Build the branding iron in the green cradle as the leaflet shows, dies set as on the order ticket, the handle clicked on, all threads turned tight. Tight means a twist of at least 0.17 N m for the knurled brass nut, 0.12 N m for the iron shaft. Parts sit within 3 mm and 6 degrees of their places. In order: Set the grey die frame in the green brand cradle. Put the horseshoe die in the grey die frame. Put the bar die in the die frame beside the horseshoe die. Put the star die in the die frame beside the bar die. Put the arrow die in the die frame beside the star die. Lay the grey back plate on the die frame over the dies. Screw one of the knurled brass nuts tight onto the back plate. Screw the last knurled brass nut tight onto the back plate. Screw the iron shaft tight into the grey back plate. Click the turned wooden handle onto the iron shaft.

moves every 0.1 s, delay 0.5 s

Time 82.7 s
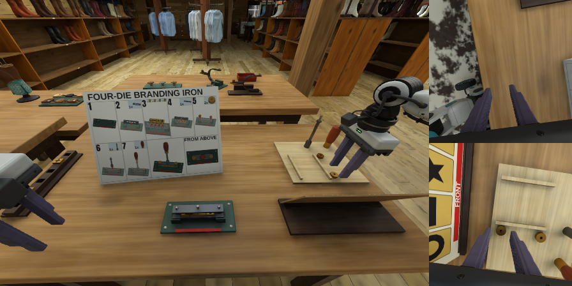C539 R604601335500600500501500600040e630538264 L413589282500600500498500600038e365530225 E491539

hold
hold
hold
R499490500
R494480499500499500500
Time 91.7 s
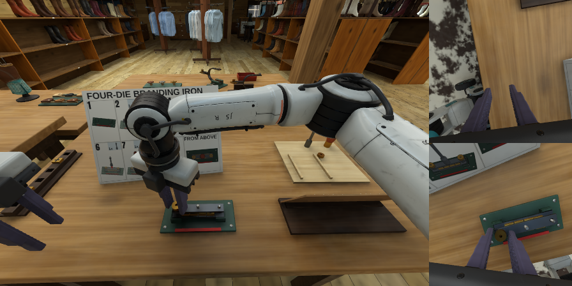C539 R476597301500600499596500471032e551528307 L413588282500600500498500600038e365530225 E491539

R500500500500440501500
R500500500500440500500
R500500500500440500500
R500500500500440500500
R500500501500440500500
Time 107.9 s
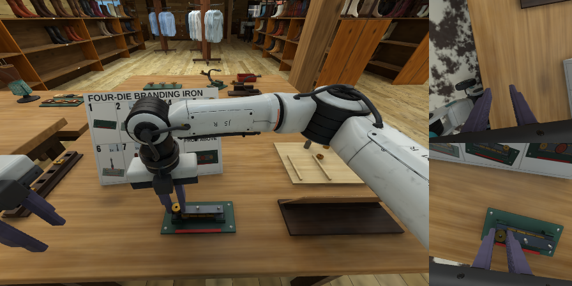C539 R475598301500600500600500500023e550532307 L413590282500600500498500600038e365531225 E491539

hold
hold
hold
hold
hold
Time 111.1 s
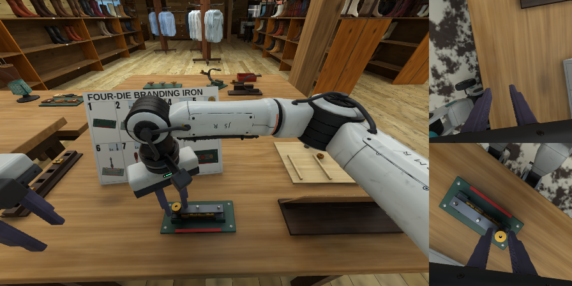C539 R476598301500600500418500443033e550536308 L413589282500600500498500600038e365531225 E491539

R500500500500524500500
R500500500500547500500
R500500500500555500500
R500500500500555500500
R500500500500555500500
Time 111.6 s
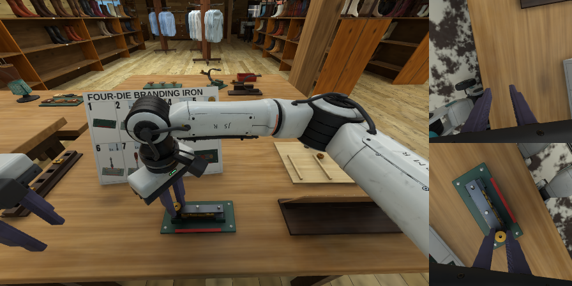C539 R476598301500600500440500420022e550536308 L413589282500600500498500600038e365531225 E491539

R500500500500556500500
R500500500500556500500
R500500500500555500500
R500500500500555500500
R500500500500556500500
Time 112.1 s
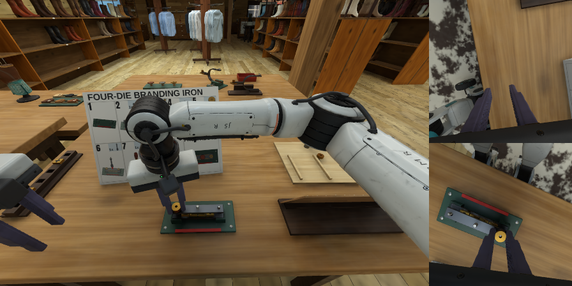C539 R476598301500600500404500473022e550536308 L413589282500600500498500600038e365531225 E491539

R500500500500556500500
R500500500500556500500
R501500500500555500500
R501500500499555500500
R500500500499556500500
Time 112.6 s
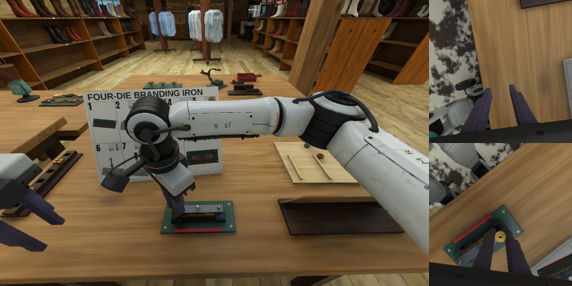C539 R475598301500600500435500576022e550535308 L413589282500600500498500600038e365531225 E491539

R500500500500556500500
R500500500500556500500e499492499
R500500500500555500500
R500500500500555500500
R500500500500556500500
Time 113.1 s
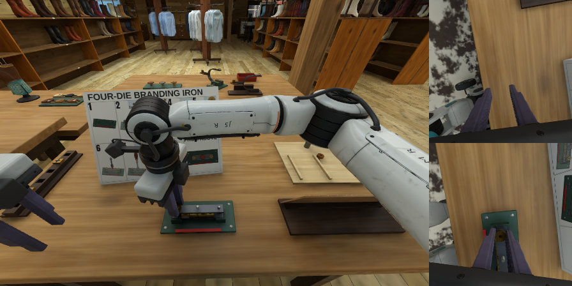C539 R476598301500600500533500595021e550534307 L413589282500600500498500600038e365531225 E491539

R500500499500557500500
R500500499500555500500
R500500500500542500500
R500500500499527500500
R500500500499513500500
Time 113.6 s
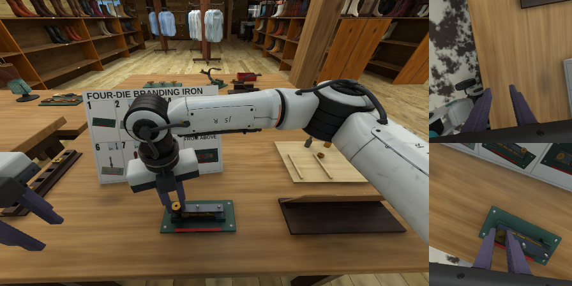C539 R476597301500600500598500521021e550530307 L413588281500600500498500600038e365530225 E491539

R501500500500504500500
hold
hold
R500500500500524500500
R500500500500544500500
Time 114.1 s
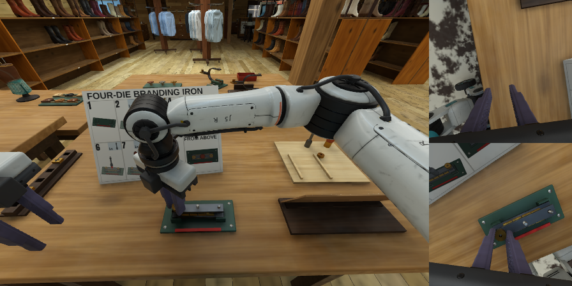C539 R475597301500600500582500442022e550529307 L413588282500600500498500600038e365530225 E491539

R500500500500535499500
R501500500
R501500500500503500500
hold
hold
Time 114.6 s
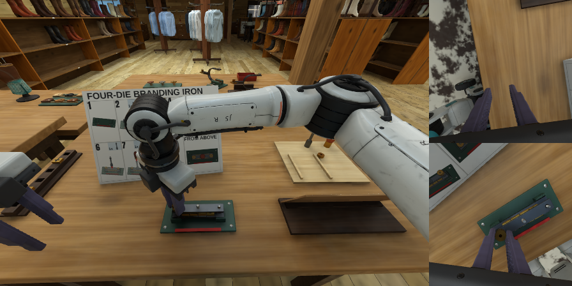C539 R475597301500600500571500430022e551528307 L413588282500600500498500600038e365530225 E491539

R501500500500500500511
hold
hold
hold
R500500500
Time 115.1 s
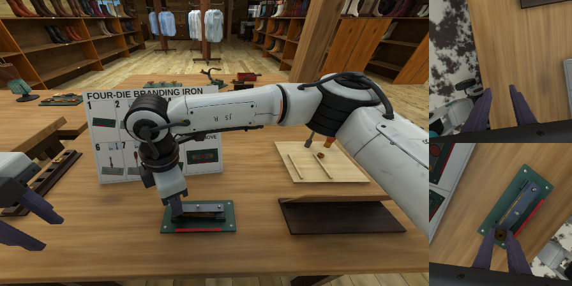C539 R475597301500600500547500412023e550527307 L413588282500600500498500600038e365530225 E491539

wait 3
R500489500
R502477501500500500497
R513469506500498500500
R527469512500495500500
R542476518500486500500
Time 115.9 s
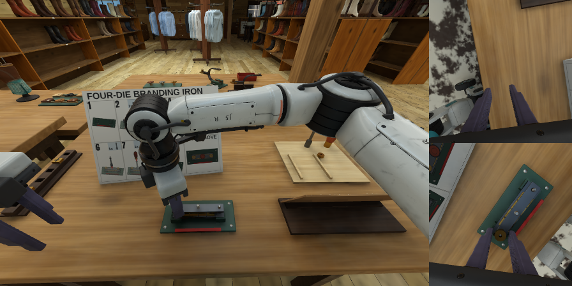C539 R476597301500600500547500411034e551527307 L413588282500600500498500600038e365530225 E491539

R551485522500477499500
R555492524499471499500
R556496524499469499500
R557498525500467500500
R557499525501467500500
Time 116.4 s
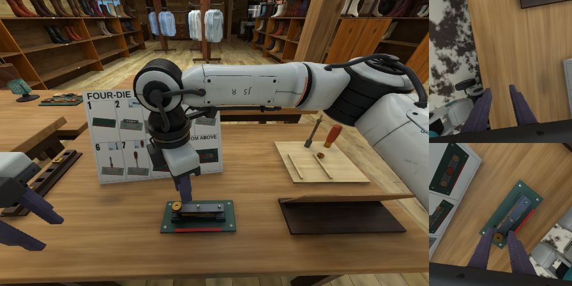C539 R484584305499600500552501415031e557522306 L413588282500600500498500600038e365530225 E491539

R557501525500467499500
R556501525500466499500
R556502525500466499500
R556503525501467499500
R556504525501467500500
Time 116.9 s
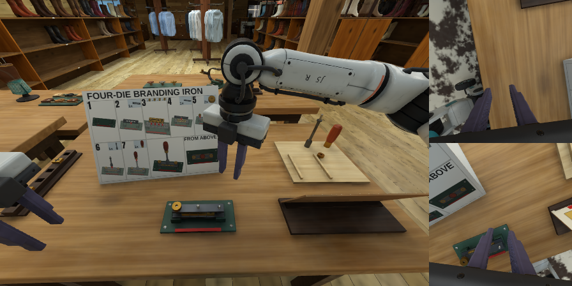C539 R514581318499600500589501455031e584525303 L413588282500600500498500600038e365530225 E491539

R556505525500466500500
R556507524500466499500e520502483
R555508524501467499500
R555508525501467500500
R556510525501466500500
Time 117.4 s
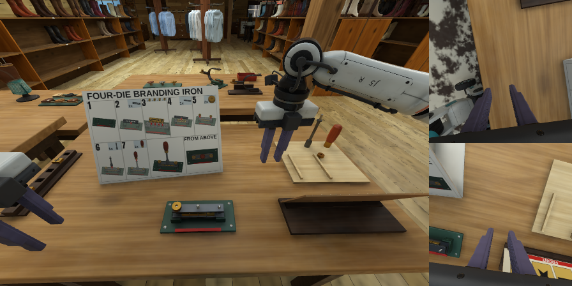C539 R545582331500600500599500515031e605530293 L413588282500600500498500600038e365530225 E491539

R555512525501466499500
R554514524501467499500
R551517523500472499500
R547519521500479499500
R534518515501487499500
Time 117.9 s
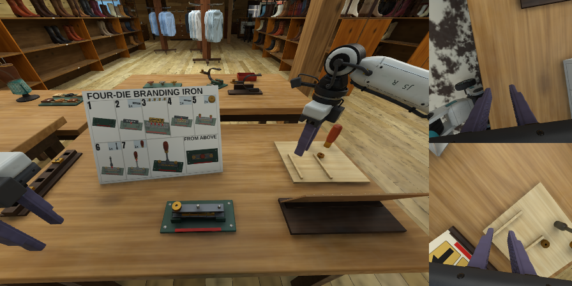C539 R575586344499600500571501570031e616533284 L413588282500600500498500600038e365530225 E491539

R521515510
R509509505501498500500
hold
hold
hold
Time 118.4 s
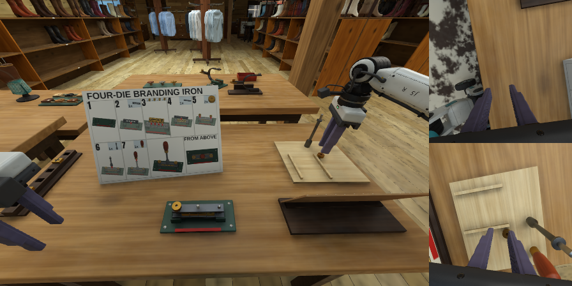C539 R603594356500600499530501595031e618536283 L413588282500600500498500600038e365530225 E491539

hold
hold
R499510501
R499519502
R499521502
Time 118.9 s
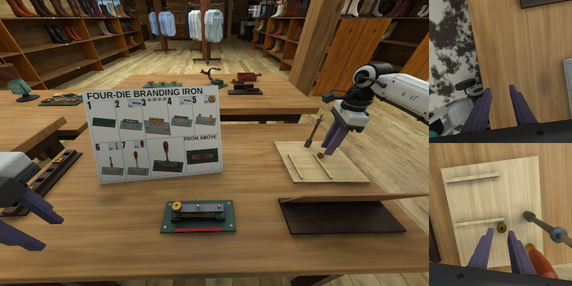C539 R607598358500600500527500596031e617537283 L413588282500600500498500600038e365530225 E491539

R500516501500500499480
R500510500
hold
hold
hold
R500500500
